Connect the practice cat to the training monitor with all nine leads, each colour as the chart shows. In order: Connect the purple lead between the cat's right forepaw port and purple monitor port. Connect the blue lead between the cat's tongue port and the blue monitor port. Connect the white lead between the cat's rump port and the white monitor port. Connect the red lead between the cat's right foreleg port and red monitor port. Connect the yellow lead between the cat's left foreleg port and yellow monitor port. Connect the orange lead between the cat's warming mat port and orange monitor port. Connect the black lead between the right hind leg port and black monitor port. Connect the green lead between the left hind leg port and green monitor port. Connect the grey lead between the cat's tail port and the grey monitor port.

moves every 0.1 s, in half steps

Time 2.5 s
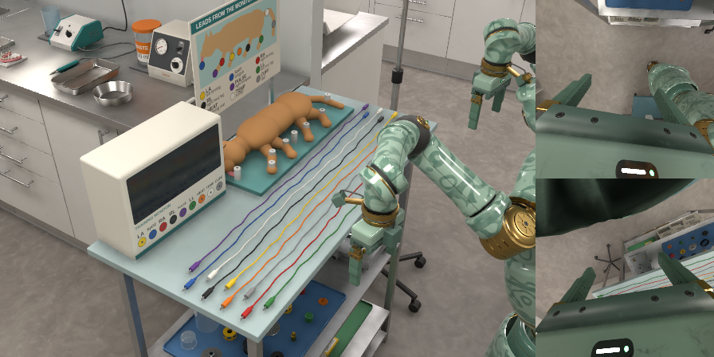C535 R637695589500600500429500429110e682667639 L552714474500600501570499571110e578676541

R502500500 L502498500
B501501500
B503503502
B505506504
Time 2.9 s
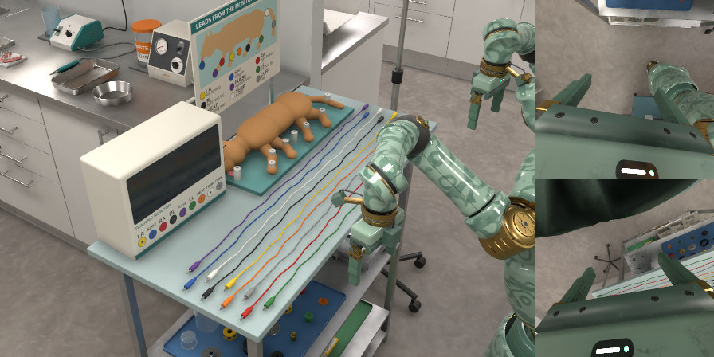C535 R636696589500600500430500429110e681667639 L552714474500600501570499571110e577676540

L498502498 B508509505
R500498498 B511513507
B513516509
B516518510
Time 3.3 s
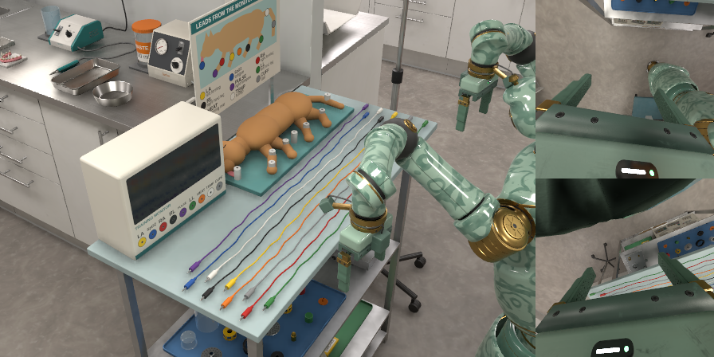C535 R627695587501600500431500427110e672667638 L545715470500600501568499573110e570677537

B518520511
B520523513
B521525514
B522526514
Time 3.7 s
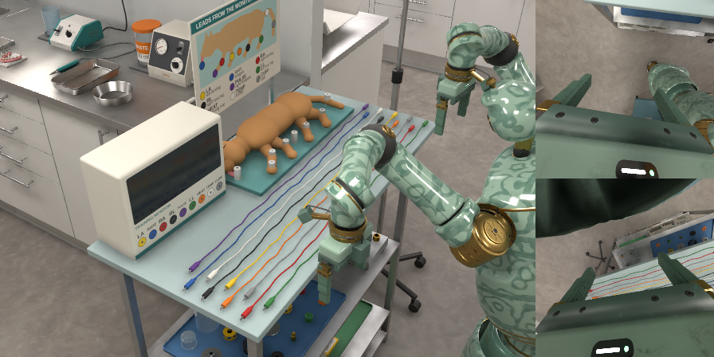C535 R611695583501600500434500425110e656667635 L534715462500600501566499575110e558677531

B523526515
B523527515
B524528516
B524528516
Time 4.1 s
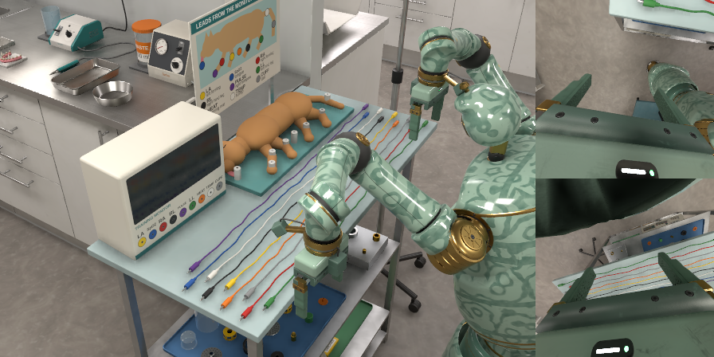C535 R594695577501600500438500422110e636667632 L523714454500600501562499578110e543676524

B523527515
B523527514
B522525514
B520524513
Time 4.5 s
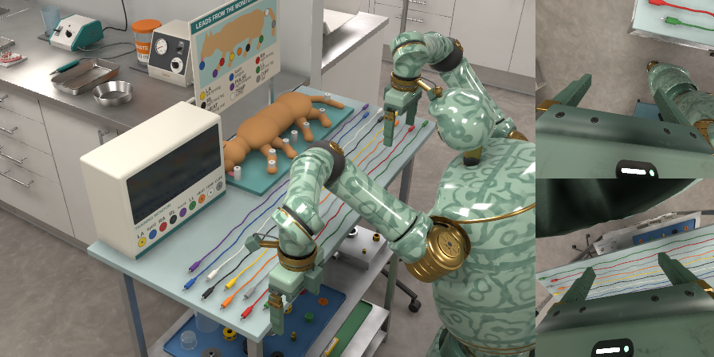C535 R577696572501600500441501419110e617667628 L511715445500600501559499581110e528676515

B518522512
B516519511
B515516510
B512514508
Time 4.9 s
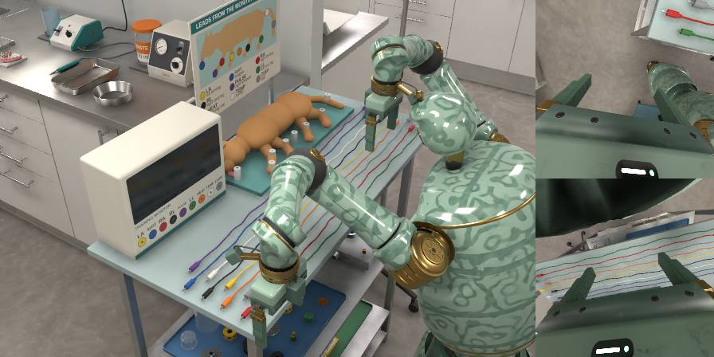C535 R566695567501600500444501417110e603667624 L504715438500600501556499583110e518676509

B510511506
B507508504
B504505503
hold
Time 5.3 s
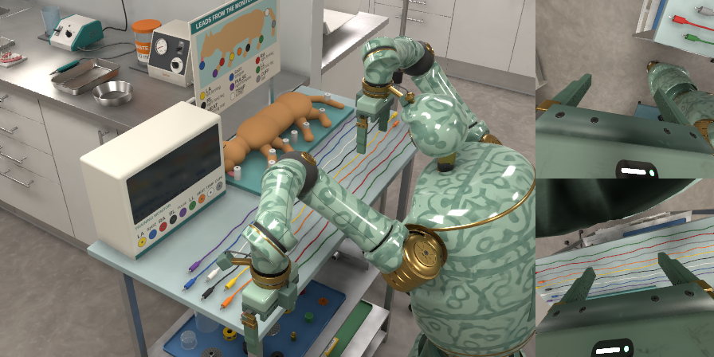C535 R562695565501600500445501417110e597667622 L501715435500600501555499583110e514676506

hold
hold
hold
hold
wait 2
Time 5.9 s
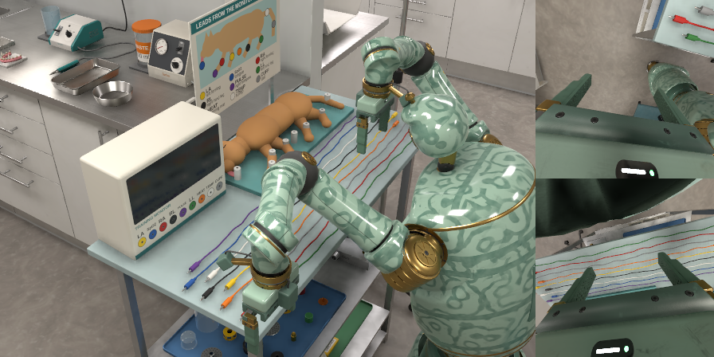C535 R562695565501600500445500417110e597667622 L501715435500600501555499583110e513677506

R502494500 L502494500
R504482497e515476494 L504484497e499494496
R506470497e525458490 L506470497e501484494
R507458495500500502500e527448488 L506460497500500502500e505474493
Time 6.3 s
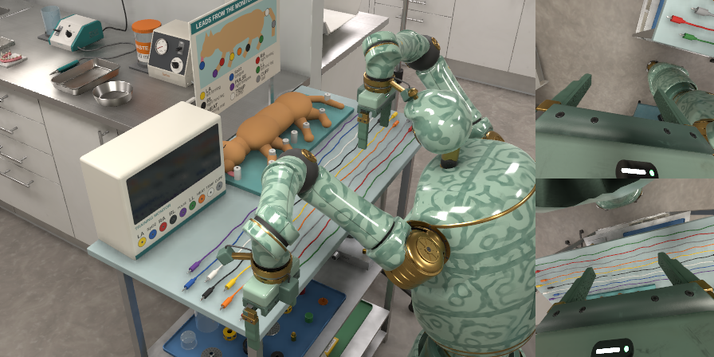C535 R562691565500600500444500417110e600663621 L502710435500600501555499583110e514675505

R506450497e526446484 L504450497e509466493
R502444498e527444480 L502444500e513460490
R500452500e522450483 L502454500e511464492
R502458500e516456488 L502460500e509466495
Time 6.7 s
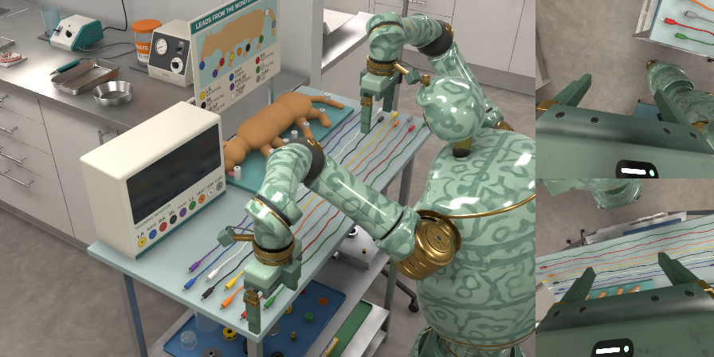C535 R563681564500600500445500417110e605651617 L502700435499600501555500583110e516667504

R502460500e515458490 L500460500e509466493
R502460500e514456488 L500460500e509466495
R502460500e514456488 L502458500e509466495
R500462500e512458488 L502460500e509466495
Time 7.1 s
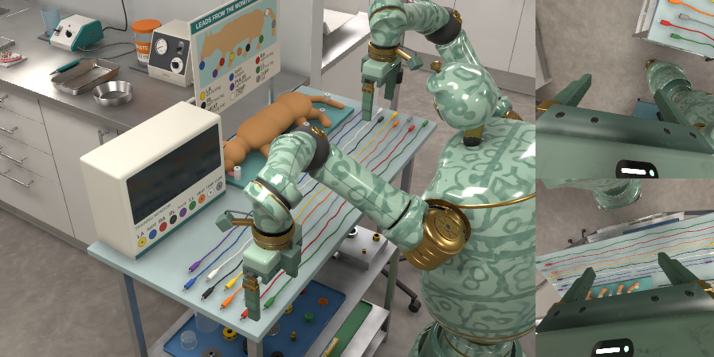C535 R563672564500600500444500417110e609642615 L502691435499600501555500583110e518660503

R500460500e512458488 L500460500e509464495
R500458500e512456488 L500460500502500500500e509464495
R500458500e510456488 L502458500e509464495
R500458500e510456488 L502458500e510464497
